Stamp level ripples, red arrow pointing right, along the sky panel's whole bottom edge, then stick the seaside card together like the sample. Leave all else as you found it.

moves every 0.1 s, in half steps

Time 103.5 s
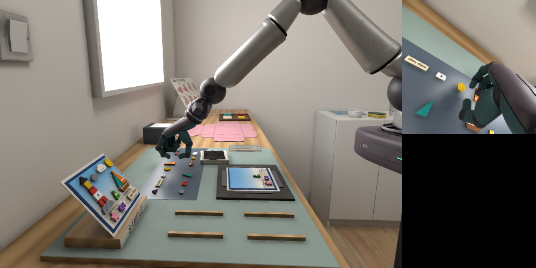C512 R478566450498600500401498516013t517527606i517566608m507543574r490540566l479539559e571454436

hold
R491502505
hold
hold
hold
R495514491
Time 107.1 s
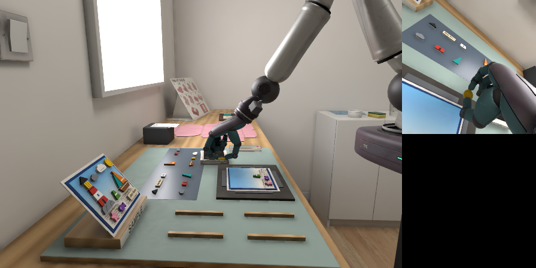C512 R516565442497600501401497515008t517530607i518561608m507544567r491541560l479541554e591439436

R571532490
R541526494
hold
hold
hold
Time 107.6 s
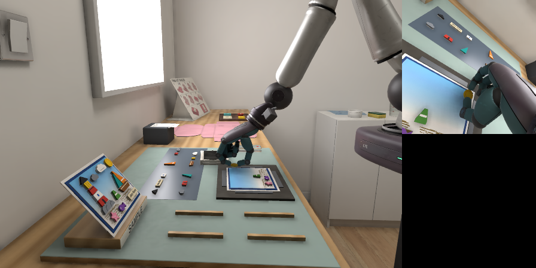C512 R523569441497600501401497515008t517530607i518561608m507544567r491541560l479541554e591439437

hold
R504502501
R504504501
R504508501
R503512500
R503512500
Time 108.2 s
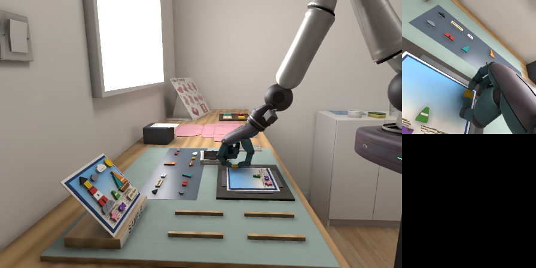C512 R523570441497600500401497515008t517530607i518561608m507544567r491541560l479541554e591439438

R502510501i501497499
Rt500500499i500499500
Rt500499500i500501500
Rt500497500i500503500
hold
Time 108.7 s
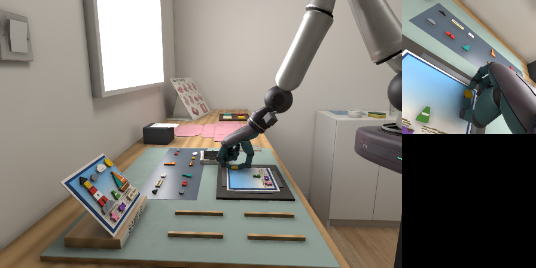C512 R523571441497600500401497515010t517529607i518563608m507544567r491541560l479541554e589440438

Rt500499500i499503500m500500502r500500502l500499501
R503496500m500499504r500499503
R502488501498500493500m500499505r500499504l500500502
R504480501497500485500m499500504l500500502
R519480502497500478500
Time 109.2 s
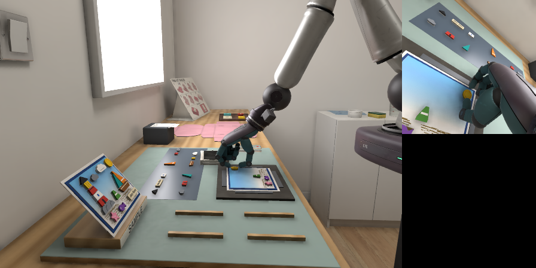C512 R524570441501600500401502515012t517528607i517566608m506543573r491540564l479540557e590439438

R537490501496500476500i500500499m500500502r499500502l500500502
R538506500496500482500m500500501
R530518501
R514518501499500494500l500499501
R507512501
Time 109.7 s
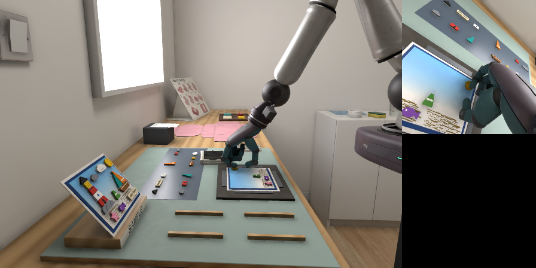C512 R529570441511599498402511515011t517528607i518565606m506543574r490540566l478539559e592438436

Ri500500501
Ri500500502l501500501
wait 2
R506494499i499500503
R503480502t500505499i500497502
R482464519500498500500t500505500i500496501
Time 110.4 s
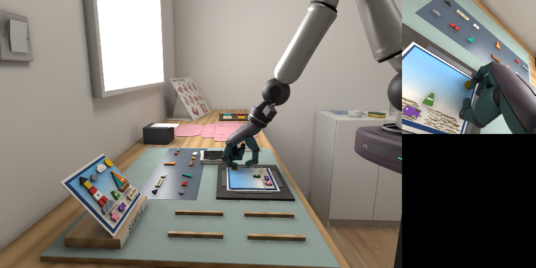C512 R529569441511599498402511515009t517530606i518564609m506543574r490540566l479539560e593438436

R455452538500496503500i501494500
R426456561501492506500t500502500i501496499
R409468576501490508500
R397484585501490508500t500502500
R394496589500490510500t500498499i500499499
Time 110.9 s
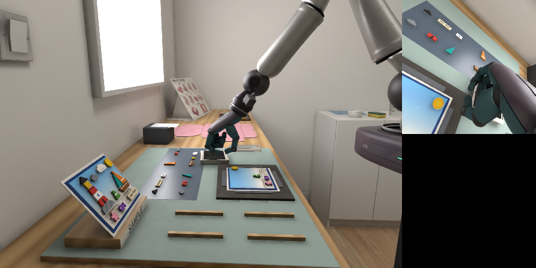C512 R514563453508600499401508510002t517534607i519559608m506543574r490540566l479539560e593440445

R392506591500490510500t500500499i500497499m500500498r500500498l500500498
R394514589501490511500t500499500i500499500m500500501r501500500l500499500
R400524584501490511500t500502499i500498499m500500499r500500498l500500499
R411532575500490510500t500502501i500501501m500500501r500500501l500500501
R434538558t500502500i500499500r500501500l500501500
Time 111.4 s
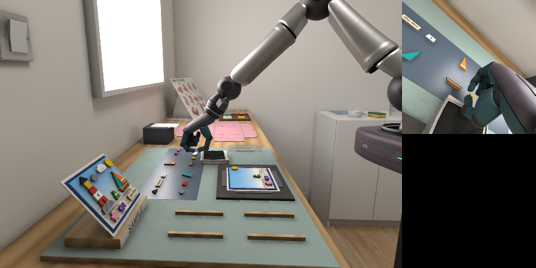C512 R494567469502600499400502503001t518535606i519558607m506543573r490540565l478539559e586453462

R456538539501496506500t500502500i500498500m500500498r500501498l500501498
R477528520t500500501i500501500m500500501r500500501l501500500
Rt500500501
R498506503t500499500r500500502l500500501
Rl500500501
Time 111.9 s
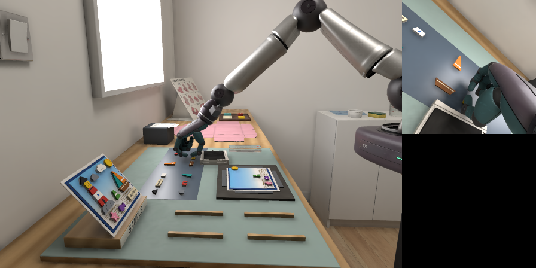C512 R489572473500600500400500502001t517535607i519559608m506543574r490540566l479539559e582460467

hold
hold
hold
hold
R502498497
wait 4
R510498497
R518498499
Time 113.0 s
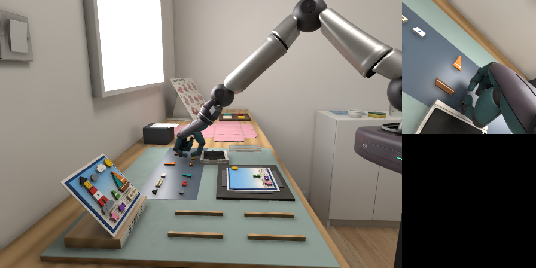C512 R489572473500600500400500502001t517535606i519559608m506543574r490541566l479539560e582460467

R527498498
R530498498
R530498498
R530500498
R531498499
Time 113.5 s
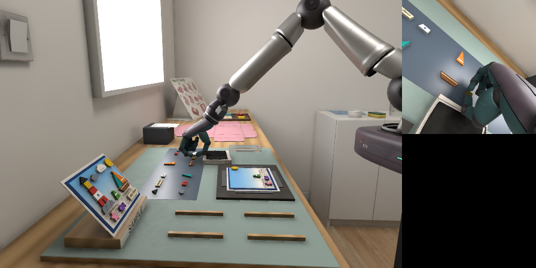C512 R494571473500600500400500502001t517535606i519559608m506543574r490541566l479539560e585458468

R530498498
R530498498t500500501
R528500500
R524500499
R518498499
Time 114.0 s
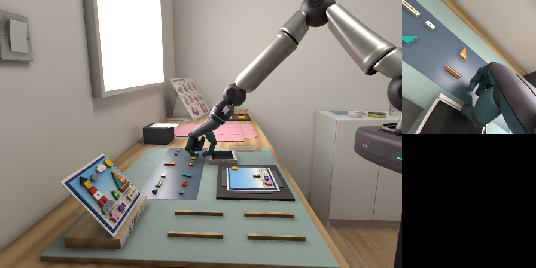C512 R500571473500600500400500502001t518536607i519559608m506543574r490541566l479539560e589456469

R508494499
R500488500
R496474499
R496466499
R498468499
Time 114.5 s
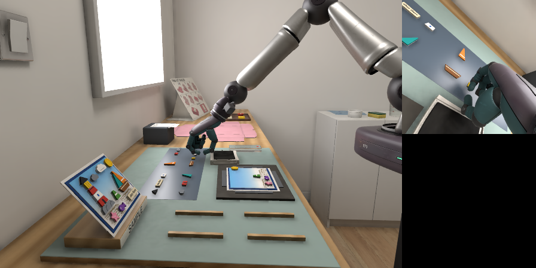C512 R500569473500600500400500502001t517535607i519559608m506543574r490541566l479539560e590455468

hold
hold
hold
hold
R494494533500508503500t500495500i499505500
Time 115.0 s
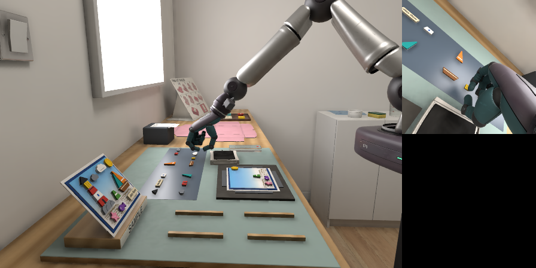C512 R500566473500600500400500502001t517535607i519559608m506543574r490541566l479539560e591454468

R486490566500516503500
R480496596501522506500
R479504601501522506500
R486508576502518504500
R492506545
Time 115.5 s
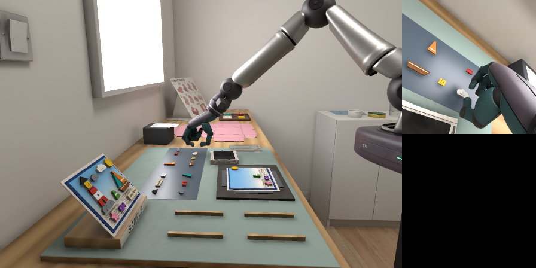C512 R496567489497600500401497515008t517531607i518564608m506543574r490541566l479539560e590457471

hold
hold
hold
hold
R495514491499498502500
R488528483
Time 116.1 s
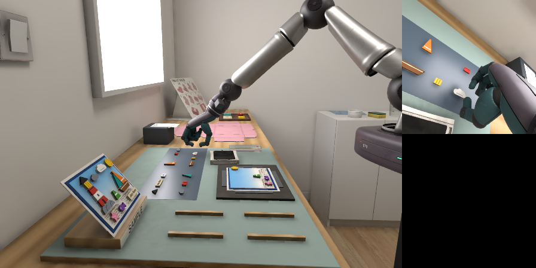C512 R495568490497600501401497516008t517530607i518564608m506543574r490541566l479539560e589458471

R486536482
R491532485500498500500
R496524492
R501516496
hold
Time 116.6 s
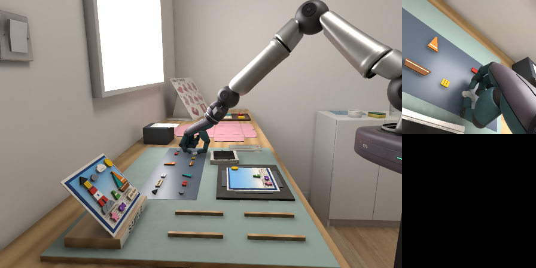C512 R493573488497600500401497515008t517530607i518564608m506543574r490541566l479539560e586462472

hold
hold
Rt500505499i500495500
hold
Ri501495500
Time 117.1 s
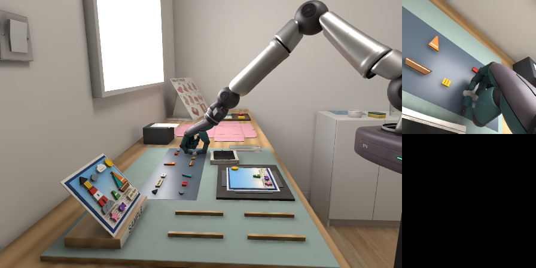C512 R494574488497600500401497515004t517533606i518560608m506543574r490541566l479539560e586462473

Rt500498500i501495500
Rt500499499i500498499m500500499r500500499
Rt500501499i500498498m500500497r500500497l500500498
Rt500503499i500497498
R503494500m500500497r500500497l501500497
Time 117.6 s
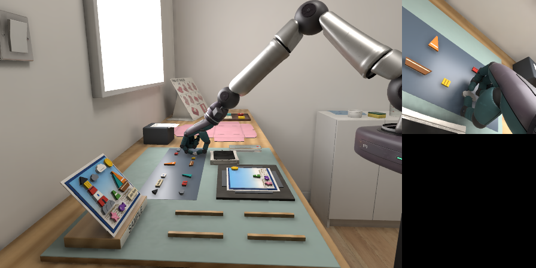C512 R494574488497600500401497515004t517533606i518559608m506543572r490541564l479539558e586462473

R501490498m500500497r500500497
R501480498m500500497l500500498
R502472497m500500497r500501498l500501498
R509462482
R521456463
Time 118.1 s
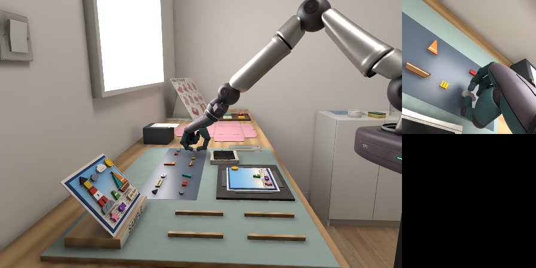C512 R494569487497600500401497515004t517533607i518559608m506543567r490541561l479540555e587460471

R537456430
R551460403
R561470380
R568478372
R571486368
